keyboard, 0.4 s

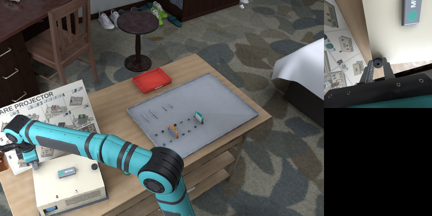R -463 1101 719, 0 100 0, 47 0 -88, 24. Camera 1216, 4 72 70, 100 -6 0

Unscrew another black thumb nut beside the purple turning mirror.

> r1 q48 x12
